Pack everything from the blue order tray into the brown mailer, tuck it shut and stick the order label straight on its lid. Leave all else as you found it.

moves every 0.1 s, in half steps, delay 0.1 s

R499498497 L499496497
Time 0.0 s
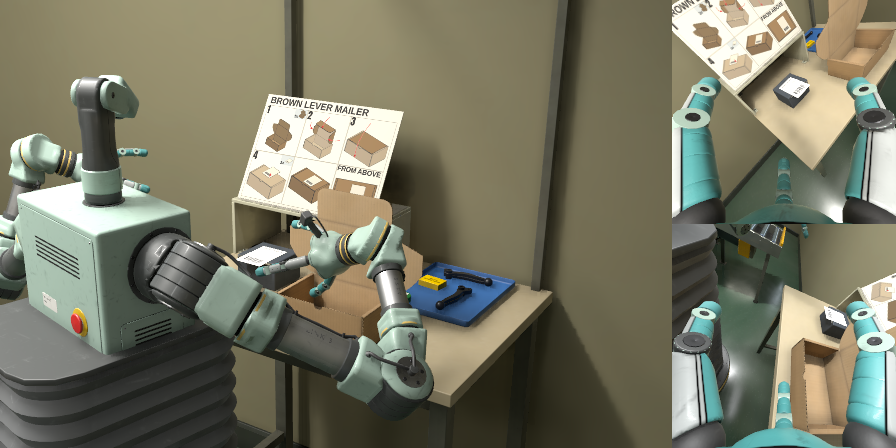C519 R480655638430541559566506575142t500418647i571541647m429541647e527669544 L386639719586538534541487410142t500582647i571459647m429459647e318681677

R499492497 L499492497
R499480497e499482502 L499480497e502482501
R499462497e500464500 L499462497e502466501
R499444497e502448501 L499444497e501446503
R500434496e502442504 L500434496e498438508
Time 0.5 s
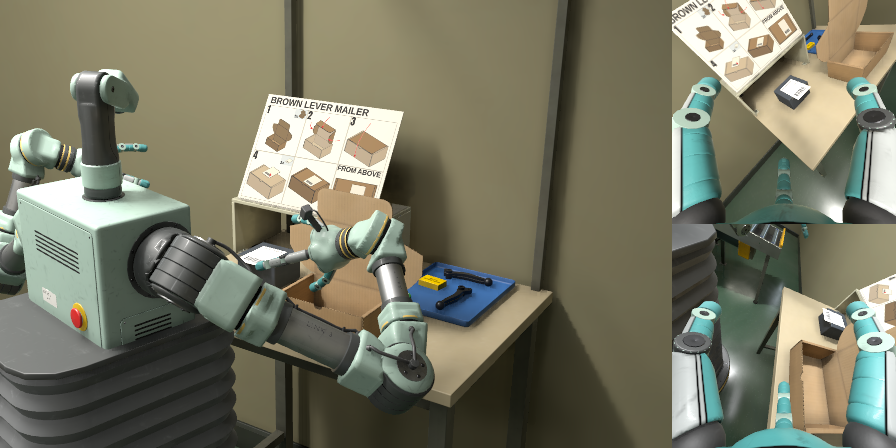C519 R480650638430541559566507575142t500418647i571541647m429541647e527666545 L386635719586538534541487410142t500582647i571459647m429459647e318678677

R500438496e502446504 L500438496e499442506
R499444497e501448503 L499442497e500446504
R499450497e499452502 L499448497e500452500
R499450497e499452502 L499450497e501452498
R499452497e498452499 L499452497e502454497
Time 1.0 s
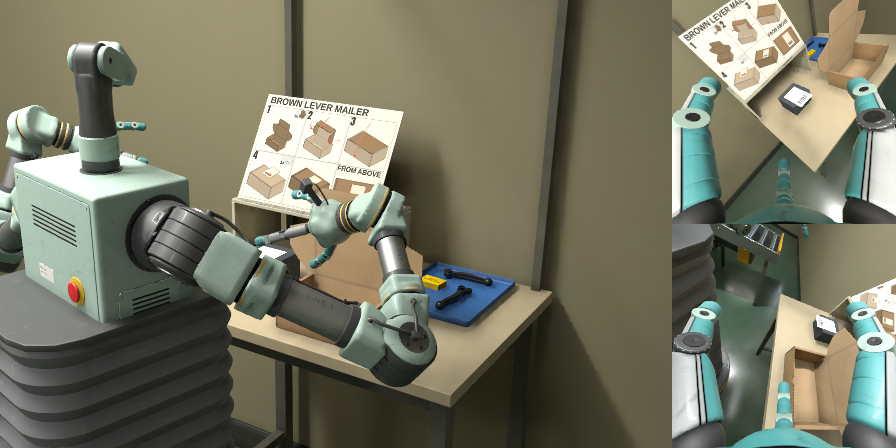C519 R480638638430541559566507575142t500418647i571541647m429541647e527654545 L386622719586538534541487410142t500582647i571459647m429459647e318665678

R499460497e496456495 L499460497e505460491
Re496472495 Le504476493
L500490496
L500498496
hold
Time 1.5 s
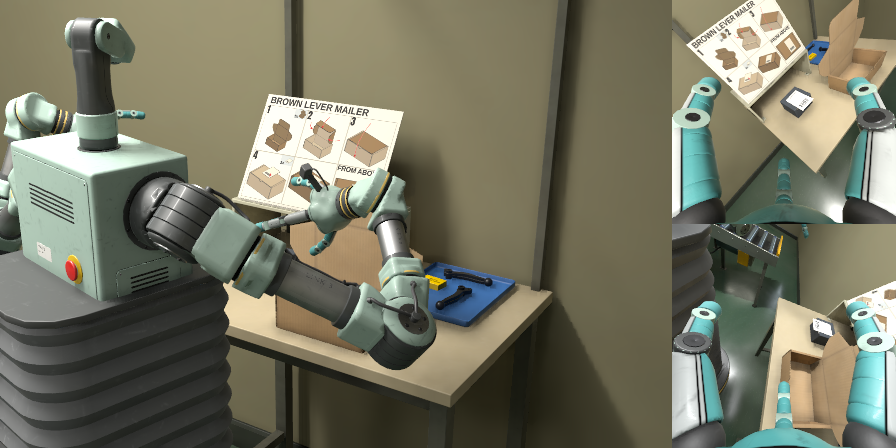C519 R480632638430541559566506575142t500418647i571541647m429541647e527646544 L386616719586538534541487410142t500582647i571459647m429459647e318658676

hold
hold
hold
B499498502
B498494507
B497489513
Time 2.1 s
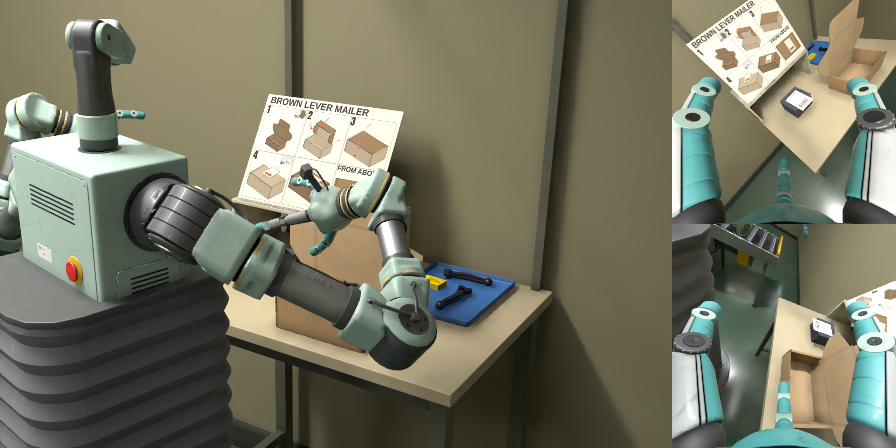C519 R480632638430541559566507575142t500418647i571541647m429541647e527646544 L386616719586538534541487410142t500582647i571459647m429459647e318658676

B496484518
B495479523
B494474529
B493469534
B492465539
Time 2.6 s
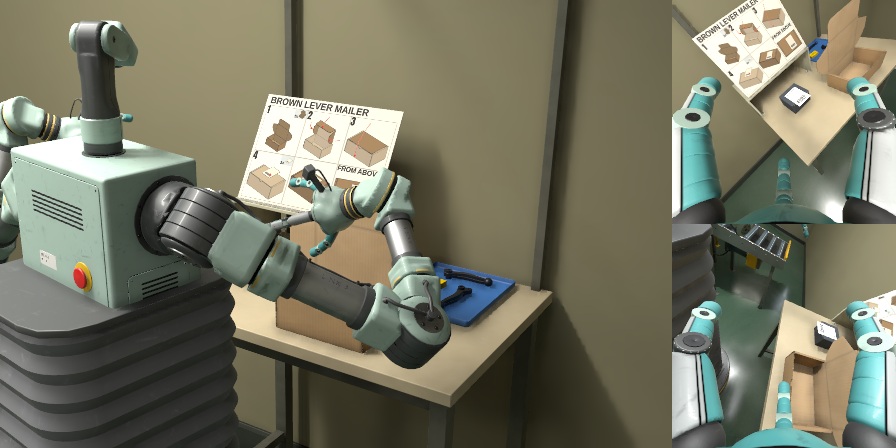C519 R481632635426541553561507579142t500418647i571541647m429541647e534646545 L380616710583538540548487413142t500582647i571459647m429459647e316658662

B491460544
B490456549
B489452554
B489448558
B488444562
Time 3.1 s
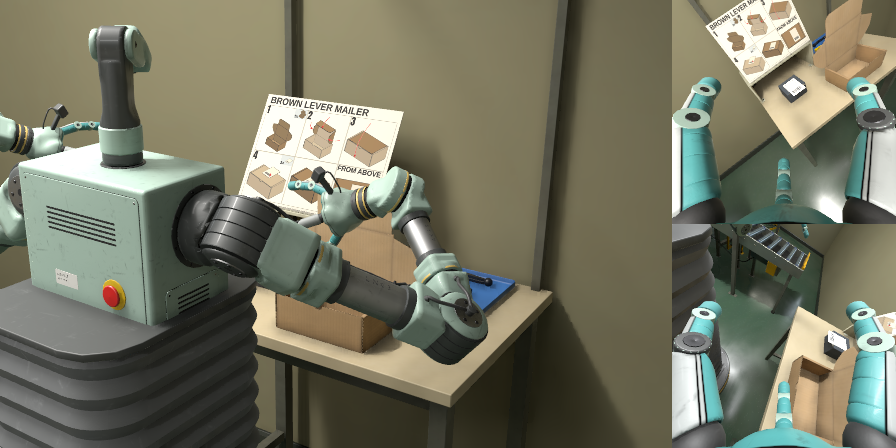C519 R482632629418541540547507588142t500418647i571541647m429541647e550646550 L371616686576538553561487422142t500582647i571459647m429459647e316658629

B488441565
B487438568
B487435572
B487433575
B487431578
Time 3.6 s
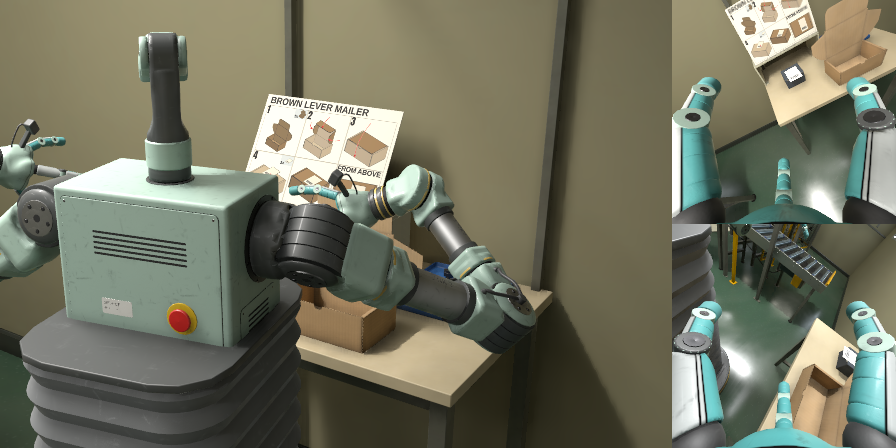C519 R486632623411541522527507596142t500418647i571541647m429541647e571646560 L366616655563538568577487437142t500582647i571459647m429459647e325658582

B486428579
B485426581
B485425583
B486424585
B486424585
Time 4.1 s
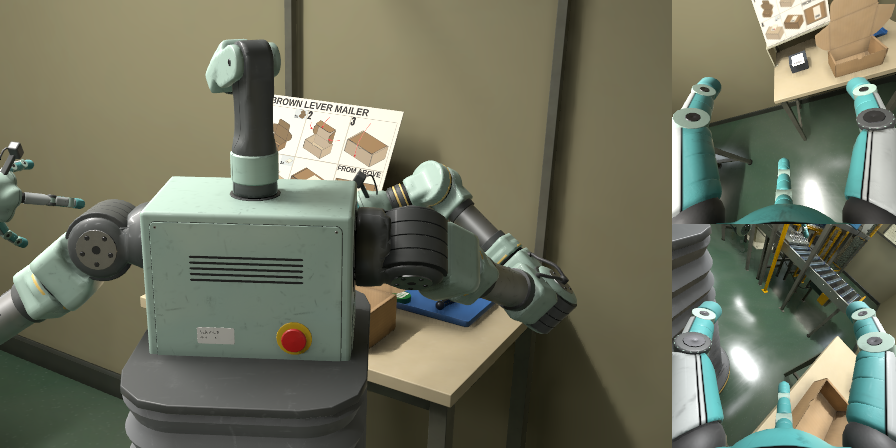C519 R494632614409541493496507600142t500418647i571541647m429541647e593646580 L370616607538538584592487464142t500582647i571459647m429459647e351658530

B486423585
B485423585
B485423585
B486424584
B486425583
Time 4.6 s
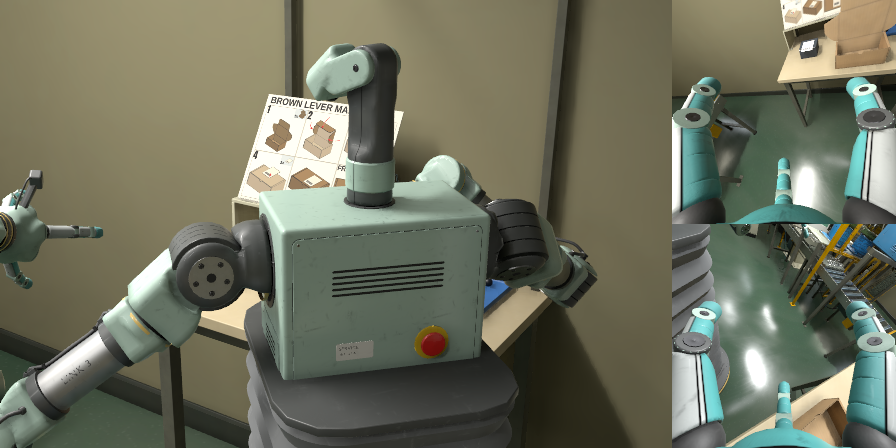C519 R504632609415541466465507594142t500418647i571541647m429541647e608646606 L388616564510538592599487494142t500582647i571459647m429459647e393658484

B486427582
B486428580
B486430578
B486432575
B487435572
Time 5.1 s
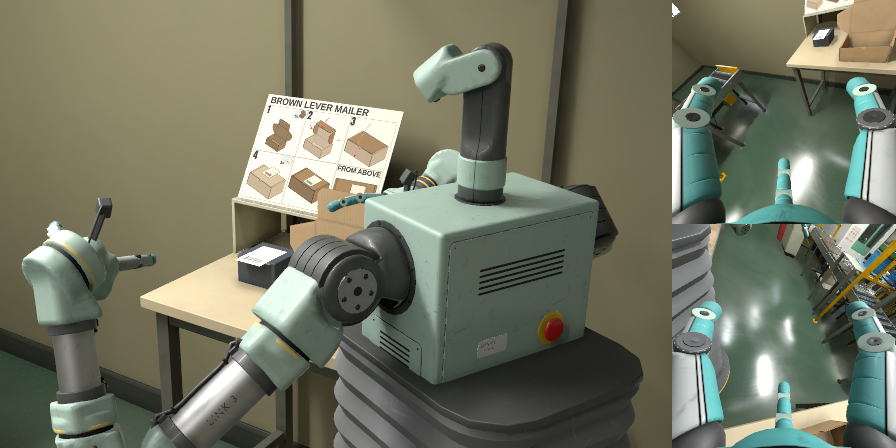C519 R515632607429541443440507579142t500418647i571541647m429541647e615646635 L416616530483538591596487523142t500582647i571459647m429459647e445658456

B488438569
B488441566
B488444562
B489448558
B490452554
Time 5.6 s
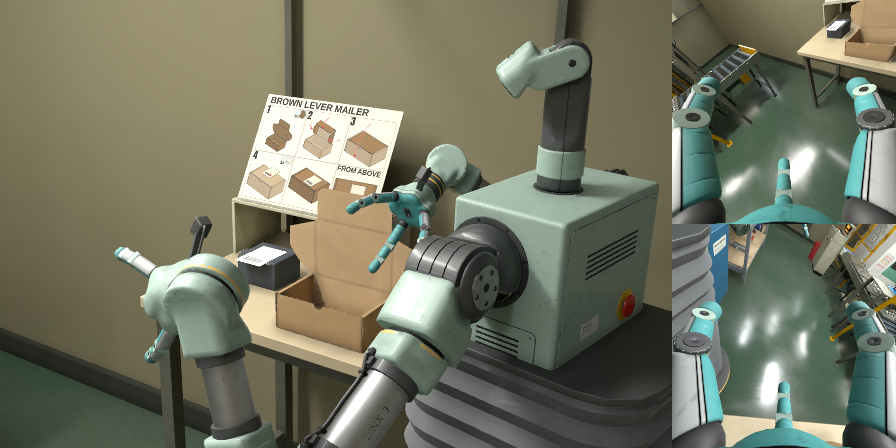C519 R524632608445541427422507562142t500418647i571541647m429541647e614646660 L447616509461538584588487546142t500582647i571459647m429459647e493658444

B490456549
B490460544
B491464540
B493469535
B494474530
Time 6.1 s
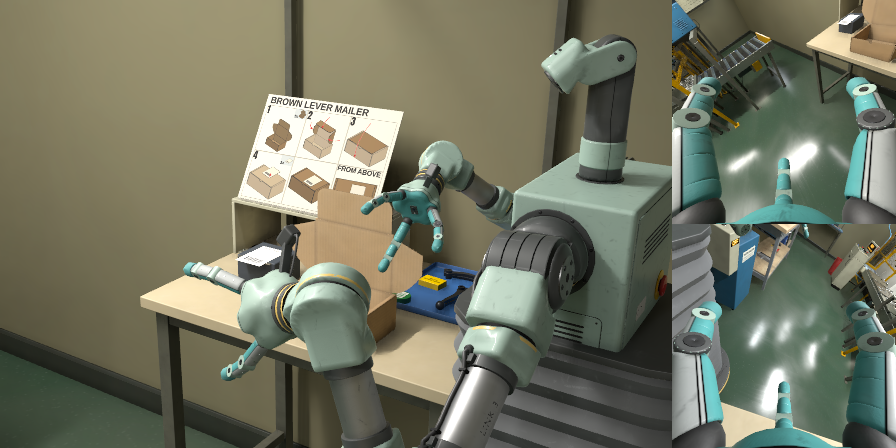C519 R530632610459541418412507547142t500418647i571541647m429541647e609646676 L472616500447538576578487561142t500582647i571459647m429459647e528658443

B495478524
B496483519
B497488513
B498493507
hold
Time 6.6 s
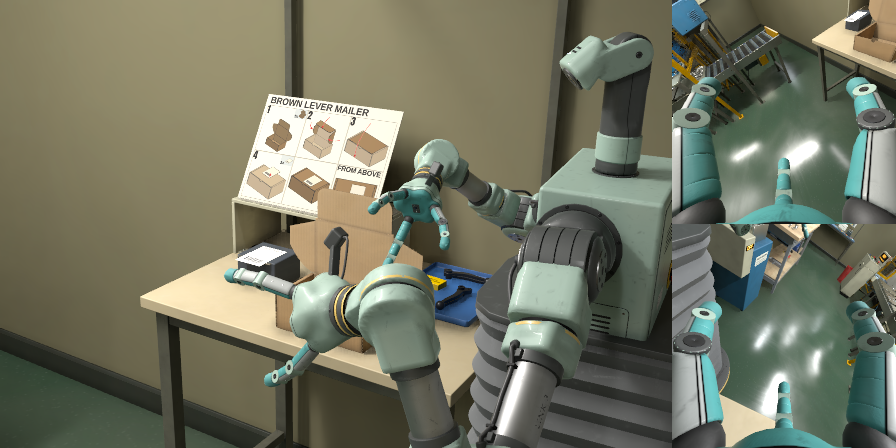C519 R532632612466541415409507540142t500418647i571541647m429541647e606646684 L483616497441538571573487567142t500582647i571459647m429459647e545658445

hold
hold
hold
hold
hold
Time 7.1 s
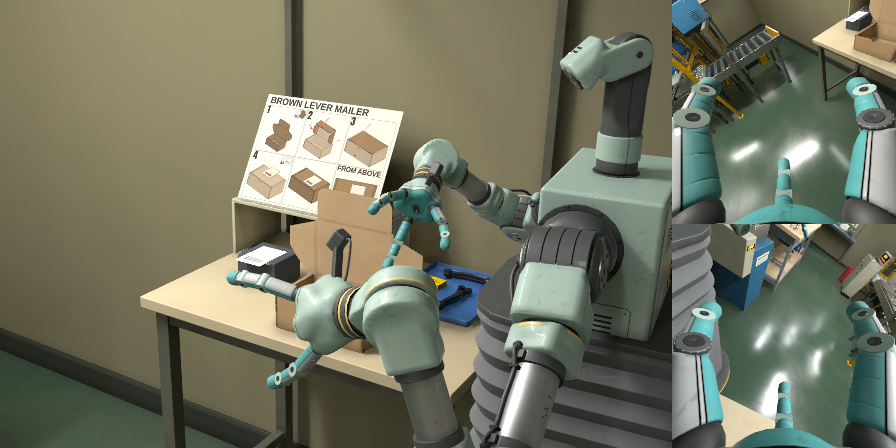C519 R532632611466541415408507540142t500418647i571541647m429541647e606646685 L484616496441538571573487567142t500582647i571459647m429459647e546658445

R515498527503506495500t500507500i494497500m506497500
R524496551509512489500t500512500i490494500m510494500
R538480575518520485500t500511500i490494500m510494500
R548462581525526484500t500509499i491495499m509495499
R555444580529532486500t500506500i491495500m509495500
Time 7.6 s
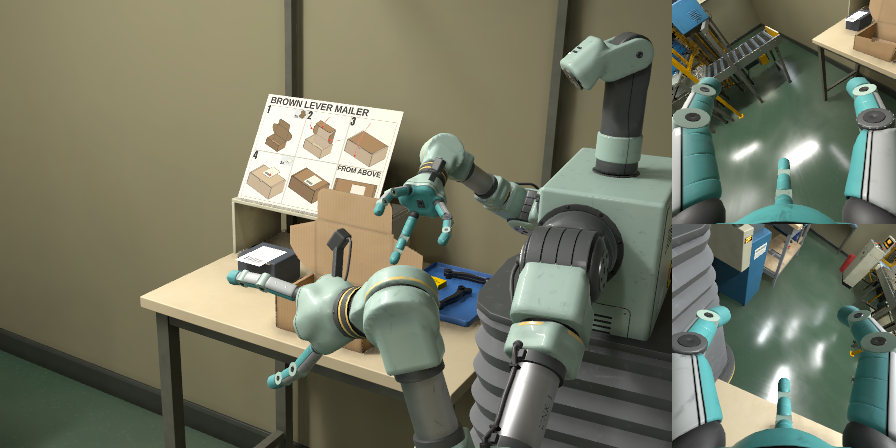C519 R534632617464545418411509544129t500427647i563536647m437536647e612642688 L484616496441538571573487567142t500582647i571459647m429459647e546658445

R558434575529534489500t500505500i490495500m510495500
R557428570530534492500t500505500i490494500m510494500
R557428565532534493500t500507500i490494500m510494500
R556428563531536495500t500508500i490494500m510494500
R559426562530536496500t500508500i490494500m510494500
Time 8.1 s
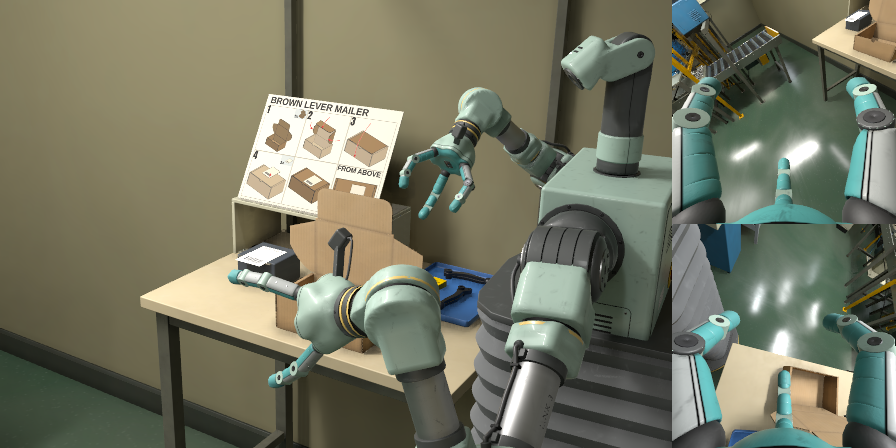C519 R547619636451566443427503568098t500439647i547527647m453527647e625622697 L485616496441538571573487567142t500582647i571459647m429459647e546658445

R561428563530538496500t500508500i491494500m509494500
R562430564529538498500t500508500i496497500m504497500
R561434566529538498500t500509500i496498500m504498500
R565438568529538498500t500511500
R569444572526540499500t500505499i490495498m510495498
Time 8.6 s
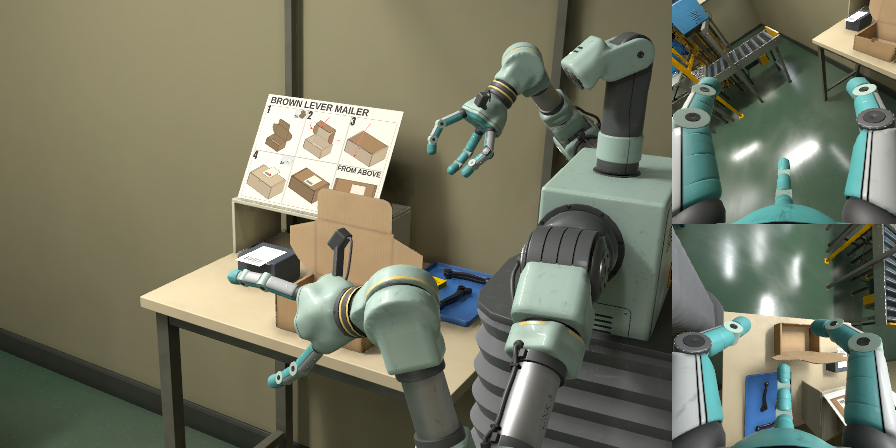C519 R559604651440576476449487585073t500451647i537521647m463521647e637604698 L485616496441538571573487567142t500582647i571459647m429459647e546658445

R572452579524540498500t500502500i499500500m501500500
R577466586520542498500t500506499i494497499m506497499
R580478593518542497500t500502501i504502501m496502501
R585496597514544499500t500501500
R586512598512544500500
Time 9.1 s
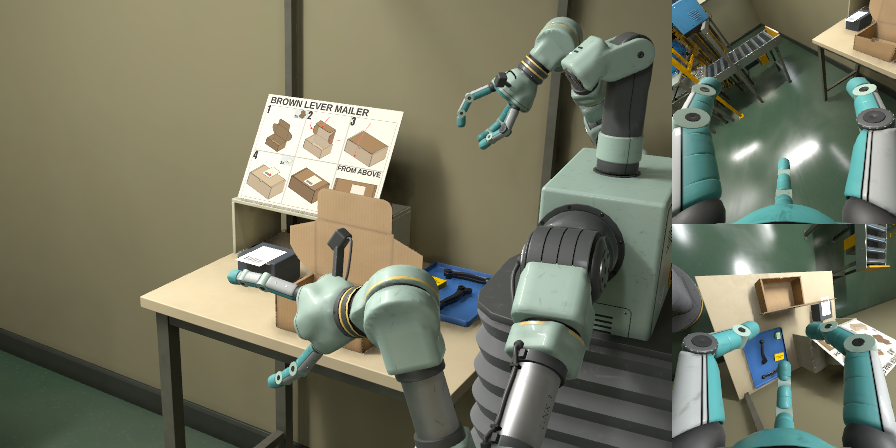C519 R575595670439579508477472593058t500461646i531518646m469518646e652596695 L485616496441538571573487567142t500582647i571459647m429459647e546658445

R585534597507544500500i502501500m498501500
R582548594503542502500
R577564586501540505500
R574578580498540511500e626518409
R567592569496540514500e608532412
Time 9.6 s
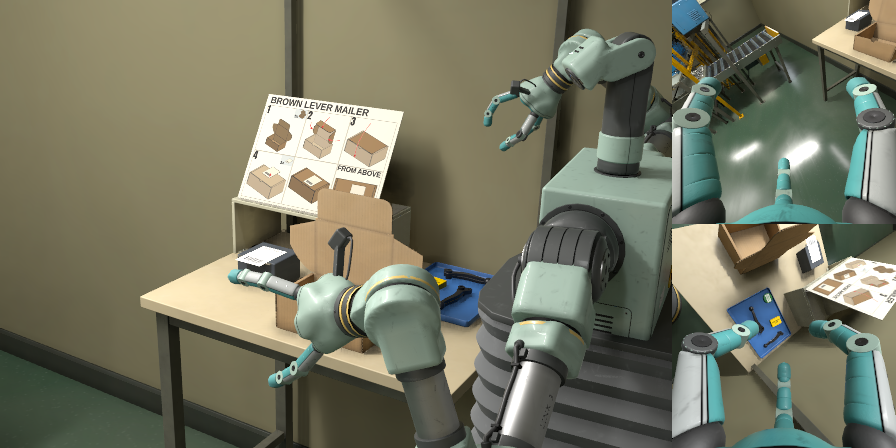C519 R593602692445577531508468594065t500459646i535520647m465520647e681598682 L485616496441538571573487567142t500582647i571459647m429459647e546658445

R560602560493540519500e590546416 Le500502500
R544610551490538525500e570552423
R530616545485536526500e551556439
R508618542478534522500e521544471
R490618541472532516500e497534501
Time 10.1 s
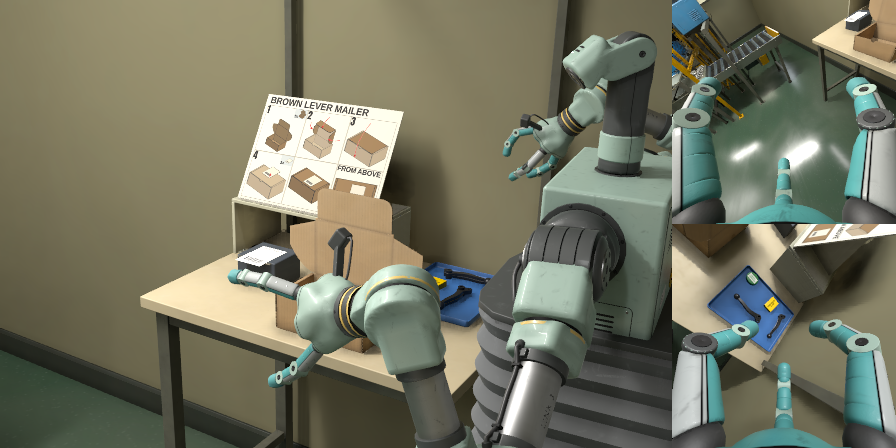C519 R604625706445572543539477589065t500459646i535520647m465520647e700607664 L485616496441538571573487567142t500582647i571459647m429459647e546658445

R471612543467530509500e471518534
R458604545464528502500e452506555
R447596548461524496500
R442586548461524491500
R438580547462522485500
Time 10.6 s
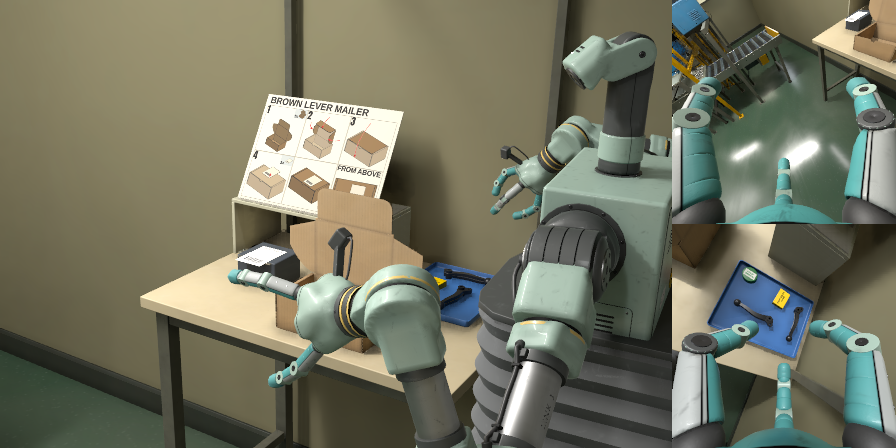C519 R598650716449578536560502580065t500459646i535520647m465520647e694611671 L485616496441538571573487567142t500582647i571459647m429459647e546658445

R436576546464522482500
R434570547465522480500
R434568547466524478500
R434566547467524477500
R433566544469524473500
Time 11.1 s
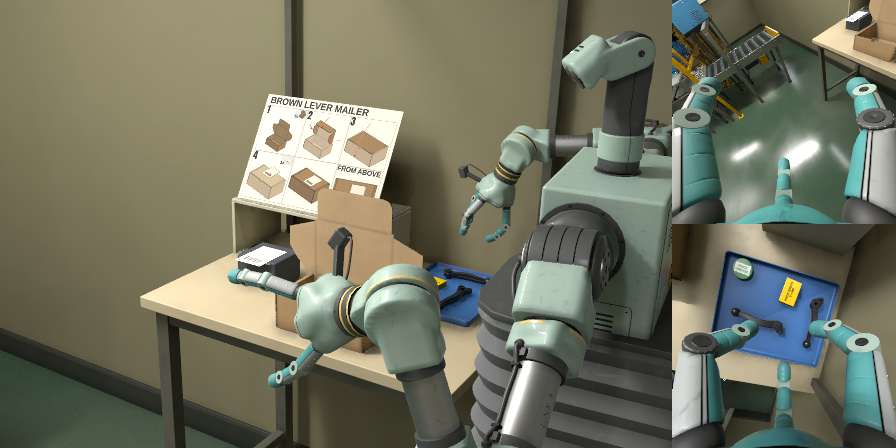C519 R584668726466592519574514566065t500459646i535520647m465520647e669605689 L485616497441538571573487567142t500582647i571459647m429459647e546658445

R434566543472526472500
R437566542478526471500
R440562539481526473500
R445558535487526474500
R457552526491526479500
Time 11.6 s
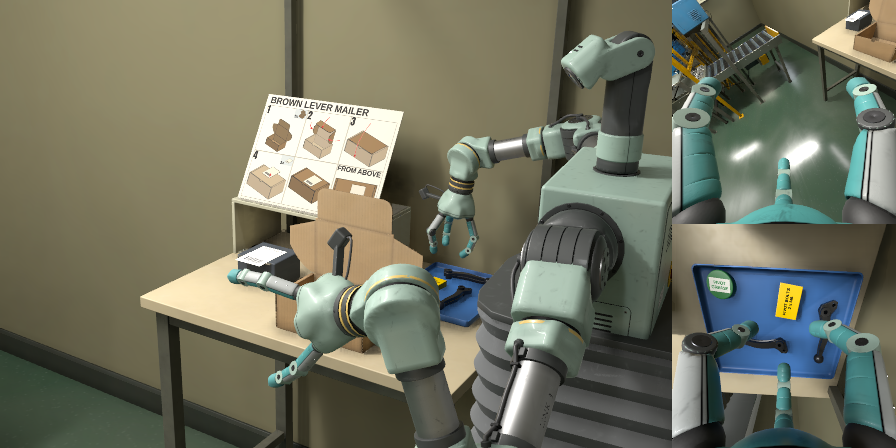C519 R570684736488599503587509548065t500459646i535520647m465520647e634605698 L485616497441538571573487567142t500582647i571459647m429459647e546658445

R472546516497522485500
R488528509501514491500
R496512502
hold
hold
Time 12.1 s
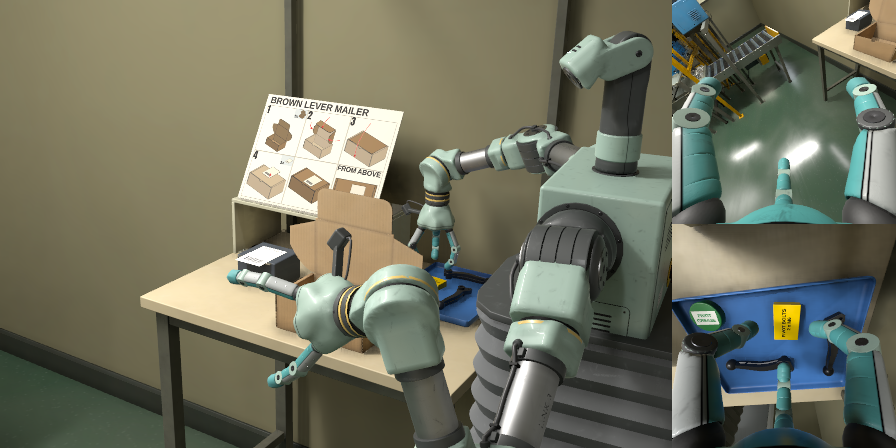C519 R564693740500600500594500535065t500459646i535520647m465520647e615610697 L484616496441538571573487567142t500582647i571459647m429459647e546658445

hold
hold
hold
R503496499
R503494499
hold
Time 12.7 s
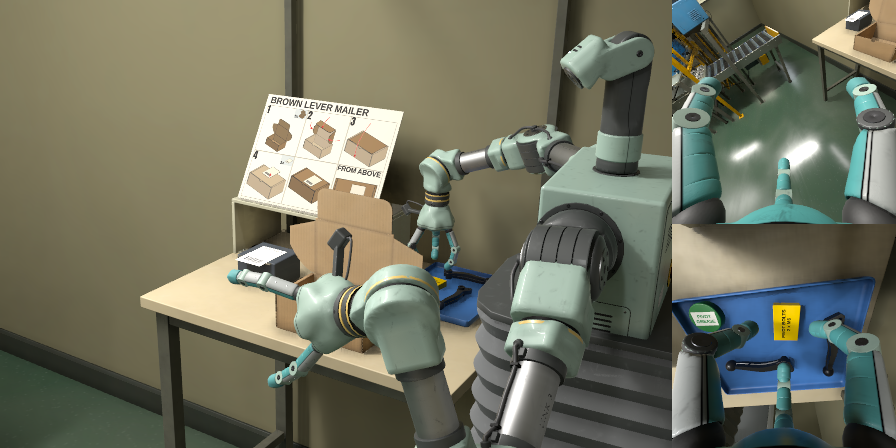C519 R564693740500600500594500535065t500459646i535520647m465520647e615610697 L484616496441538571573487567142t500582647i571459647m429459647e546658445

hold
hold
R505514499500502500500
R505532499
R508552498
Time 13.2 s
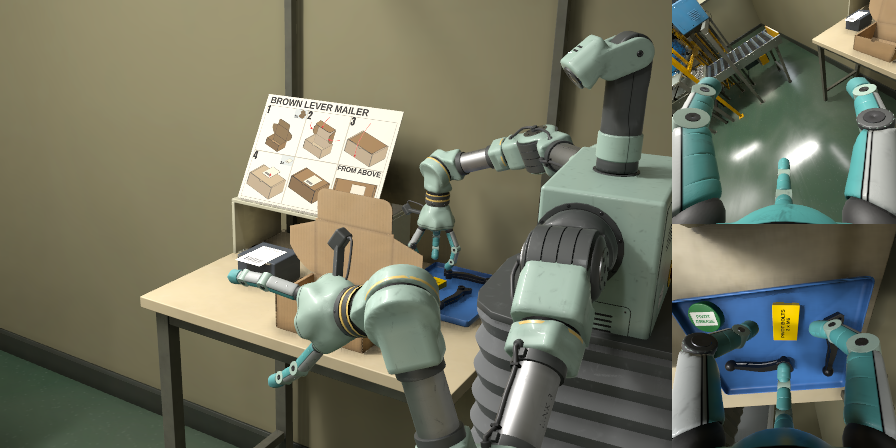C519 R564694740500600500594500534065t500459646i535520647m465520647e615610697 L485616496441538571573487567142t500582647i571459647m429459647e546658445

R507560500
R505554499
R503542499
R502524497
hold
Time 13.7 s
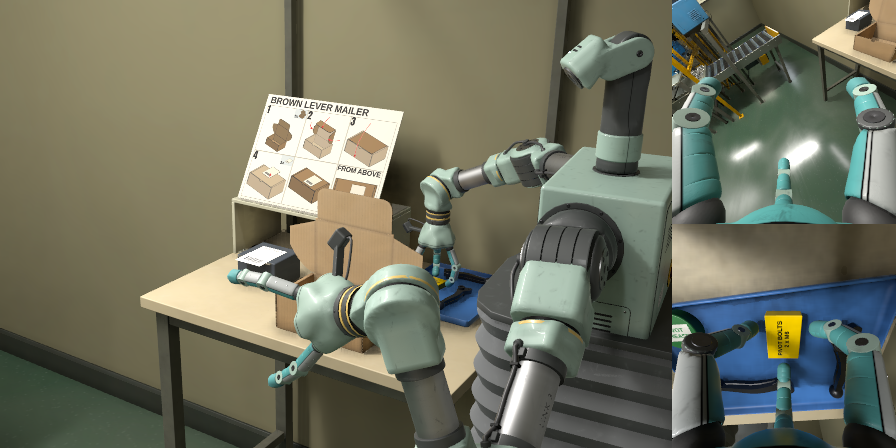C519 R565706740500600500594500534065t500459646i535520647m465520647e612617696 L485616497441538571573487567142t500582647i571459647m429459647e546658445

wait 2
R503496499
hold
Rt500505500i496497500m504497500
hold
Rt500505500i495497500m505497500
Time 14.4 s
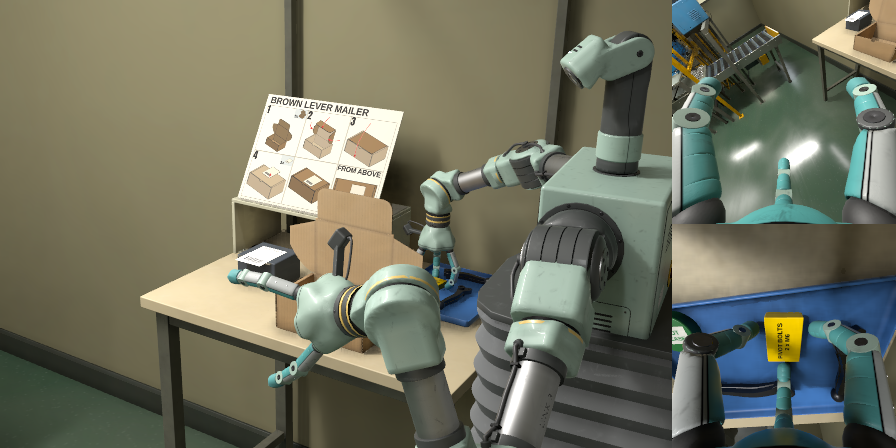C519 R565707740500600500594500534061t500461646i534519647m466519647e612618696 L485616496441538571573487567142t500582647i571459647m429459647e546658445

Rt500505500i495498500m505498500
Rt500505500i495498500m505498500
Rt500505500i495497500m505497500
Rt500505500i495497500m505497500
Rt500505500i495497500m505497500
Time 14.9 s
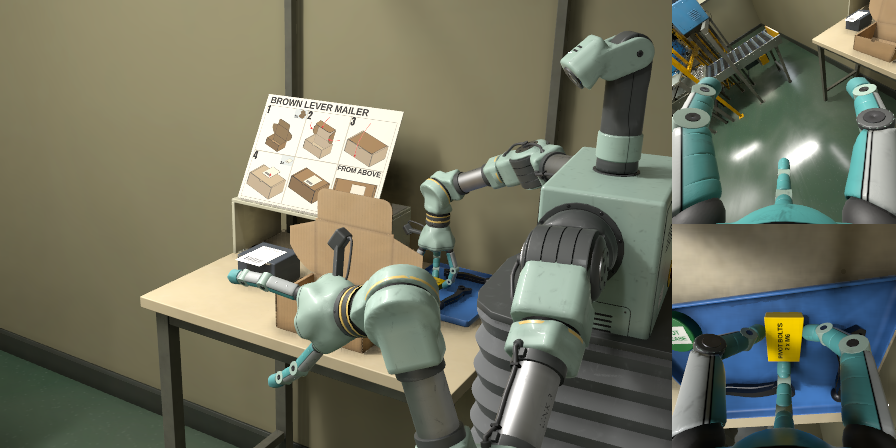C519 R565706740500600500594500534048t500468646i527516647m473516647e612618696 L485616496441538571573487567142t500582647i571459647m429459647e546658445

Rt500503499i496497498m504497498
Rt500506497i491494496m509494496
Rt500510496i486491494m514492494
Rt500511496
R501490498
R501478498m511494496
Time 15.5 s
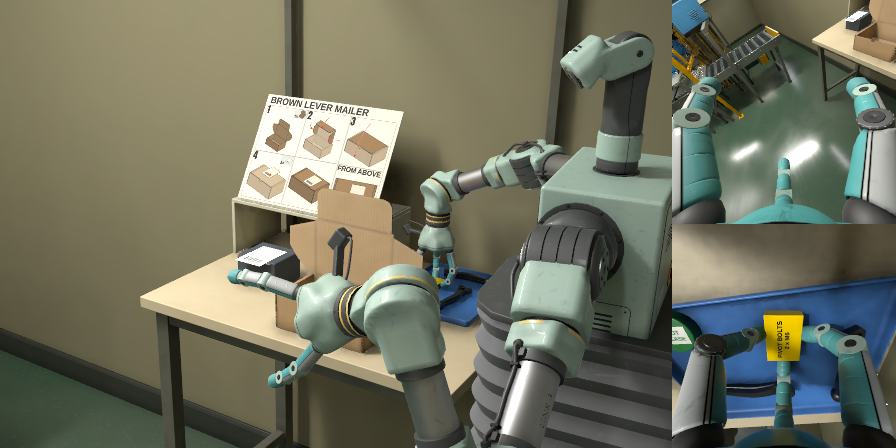C519 R565707740500600500594500534042t500470646i525515646m476514646e612618696 L485616496441538571573487567142t500582647i571459647m429459647e546658445

R503460499
R504446498
R502440497
R502446497
R501460498
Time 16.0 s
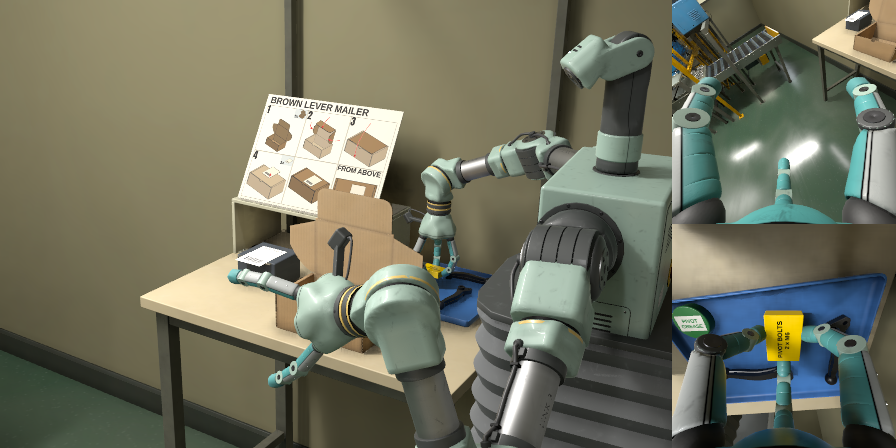C519 R565697740500600500594500534042t500470646i525515646m476514646e615613697 L485616496441538571573487567142t500582647i571459647m429459647e546658445

hold
hold
Ri488491495
hold
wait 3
R502496497
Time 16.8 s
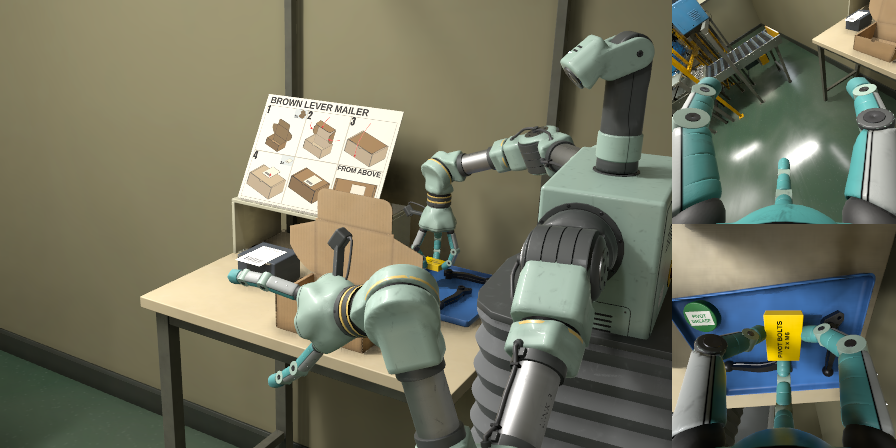C519 R565694740500600500594500534042t500470646i525515646m476514646e616611697 L485616496441538571573487567142t500582647i571459647m429459647e546658445

hold
hold
Ri489490495
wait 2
R500474488501502503500
R498450476502506508500e538464506
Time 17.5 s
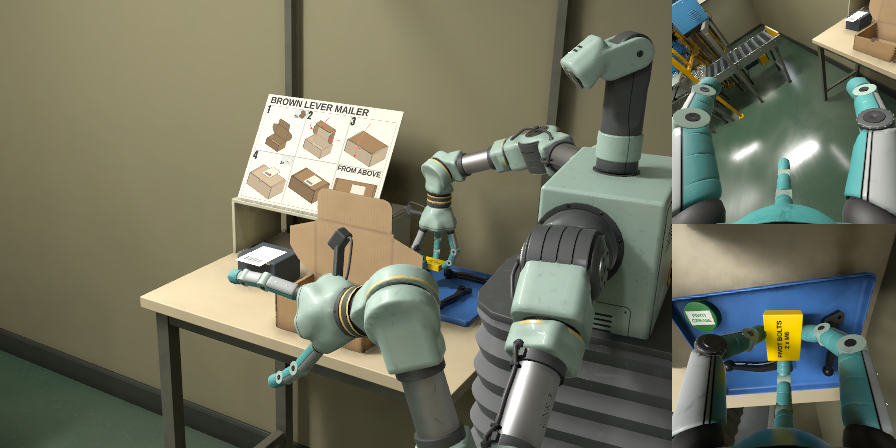C519 R565694740500600500594500534042t500470646i525514646m476514646e616611697 L485616496441538571573487567142t500582647i571459647m429459647e546658445

R496426454503510515500
R495416433500514523500
R493412413499516530500
R491412400496516535500
R490418393495514536500
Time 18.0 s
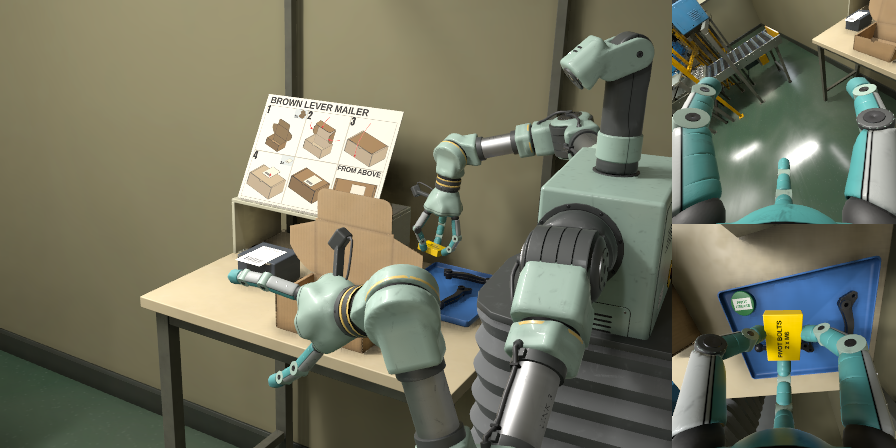C519 R563678727485599502596514525041t500470646i525514646m477514646e632602698 L485616496441538571573487567142t500582647i571459647m429459647e546658445

R489422387494512538500
R492426382491508539500m509493496
R494430379490502541500
R497436378491496543500
R496442375493490544500
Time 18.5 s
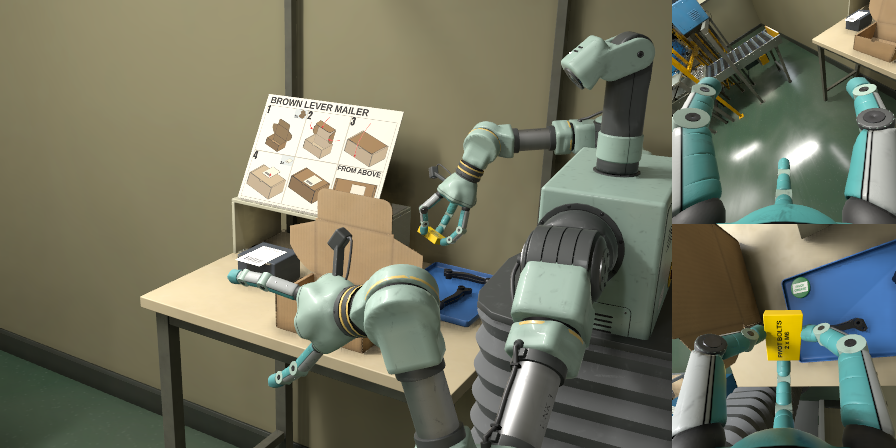C519 R560662702457590500589543518042t500470646i525514646m476513646e654602695 L485616496441538571573487567142t500582647i571459647m429459647e546658445

R492450373496486544500
R483458373496484544500
R470470376498482543500
R455480382499482538500
R439492393500482532500
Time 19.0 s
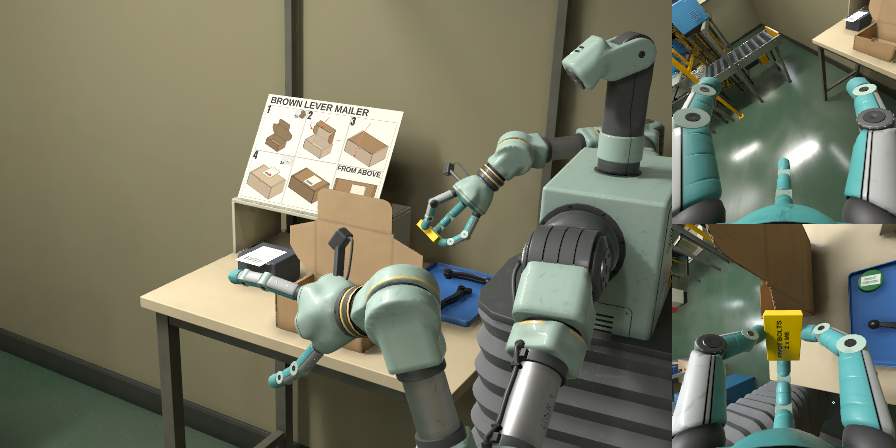C519 R555652675430571492568569525042t500470646i525514646m476513646e666604691 L485616496441538571573487567142t500582647i571459647m429459647e546658445

R428502405498486527500
R413514419498488520500e390500534 Le501500498
R400520429498492515500
R388526442498494508500
R382532453499496502500
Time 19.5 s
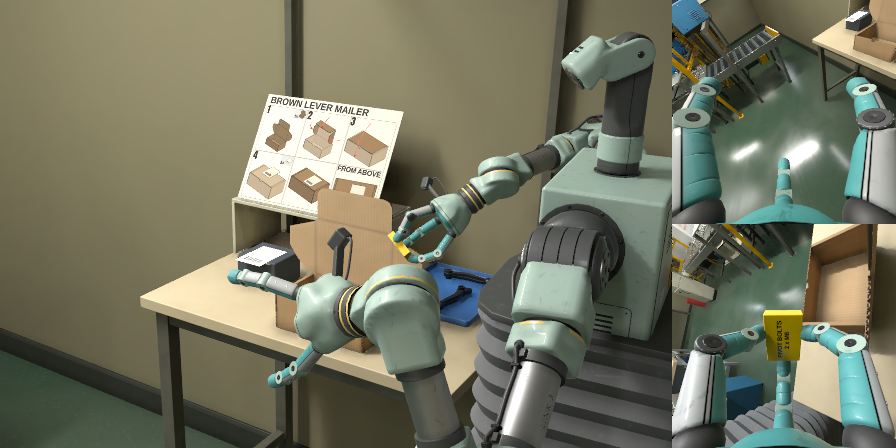C519 R536653656420559484552579531042t500470646i525514646m476513646e647605697 L484616496441538571573487567142t500582647i571459647m429459647e546658445

R376536470501498494500e339508502
R376538486506500485500t500512496i488490494m508494497
R382540508512502475500
R394540527516504468500
R415534543520504461500
